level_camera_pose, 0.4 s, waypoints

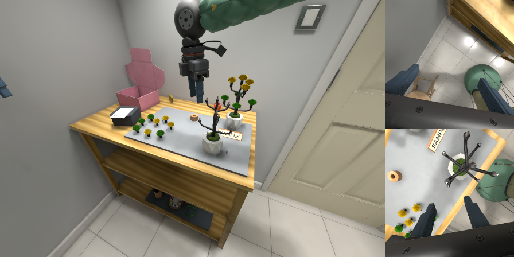R 13 172 445, 8 100 3, 37 0 -93, 52. L -622 139 383, 0 100 0, 100 0 -1, 110. Base. Head 1 35. Camera 421, 0 57 82, 100 0 0
R503543361508600503537500407052 L345535346500600500600500499110 B500500500 E500500

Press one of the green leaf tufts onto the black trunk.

R477567370514599509549501413052 L345534346500600500600500499110
